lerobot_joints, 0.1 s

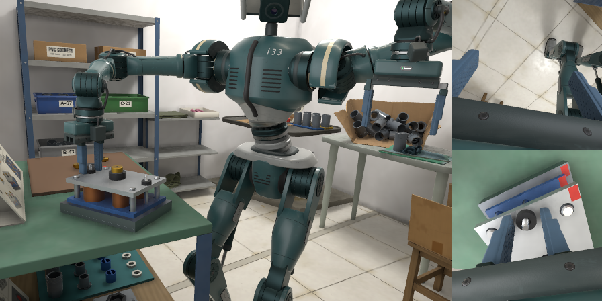R joints 87 44 -97 87 -92 81 -45, 516 -240 103, 0 -1 -100, -100 2 0, 32. L joints 30 115 -21 122 114 -88 21, 293 425 279, 0 0 -100, 0 -100 0, 110. Torso joints 380. Base. Camera 1037 505 361, -82 -53 -22, -55 83 5
{"right_j1.pos": 87.0, "right_j2.pos": 43.6, "right_j3.pos": -97.2, "right_j4.pos": 87.1, "right_j5.pos": -92.2, "right_j6.pos": 80.8, "right_j7.pos": -44.8, "right_grip.pos": 29, "left_j1.pos": 29.6, "left_j2.pos": 114.5, "left_j3.pos": -20.9, "left_j4.pos": 121.8, "left_j5.pos": 113.6, "left_j6.pos": -87.8, "left_j7.pos": 20.8, "left_grip.pos": 100, "t1.pos": 380.4, "forward.pos": 0.0, "left.pos": 0.0, "turn_left.pos": 0.0}

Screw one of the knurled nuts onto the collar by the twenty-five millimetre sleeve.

{"right_j1.pos": 91.1, "right_j2.pos": 45.6, "right_j3.pos": -98.5, "right_j4.pos": 89.5, "right_j5.pos": -89.6, "right_j6.pos": 82.5, "right_j7.pos": -44.8, "right_grip.pos": 39, "left_j1.pos": 29.6, "left_j2.pos": 114.6, "left_j3.pos": -20.4, "left_j4.pos": 121.7, "left_j5.pos": 114.0, "left_j6.pos": -88.2, "left_j7.pos": 20.7, "left_grip.pos": 100, "t1.pos": 377.3, "forward.pos": -0.1, "left.pos": -0.1, "turn_left.pos": 0.0}
